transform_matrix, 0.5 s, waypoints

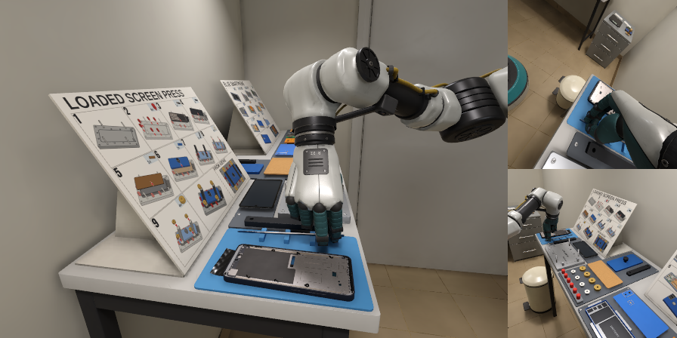R 448 -498 13, -19 -10 -98, 71 67 -21, 0, tips 15 41 124, 24 51 125, 6 53 125, -10 42 56, -22 42 51. Base. Camera 731 -255 240, -51 -80 -31, -83 55 -6
matrix: -0.677 0.710 -0.195 0.448 0.734 0.673 -0.098 -0.498 0.061 -0.209 -0.976 0.013; gripper: 0.000; thumb: 0.015 0.041 0.124; index: 0.024 0.051 0.125; middle: 0.006 0.053 0.125; ring: -0.010 0.042 0.056; little: -0.022 0.042 0.051
base: 0.000 0.000 0.000

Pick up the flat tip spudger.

matrix: -0.676 0.711 -0.194 0.449 0.735 0.670 -0.103 -0.499 0.057 -0.212 -0.976 0.024; gripper: 0.001; thumb: 0.017 0.055 0.118; index: 0.022 0.044 0.122; middle: 0.006 0.046 0.121; ring: -0.010 0.043 0.056; little: -0.021 0.042 0.051
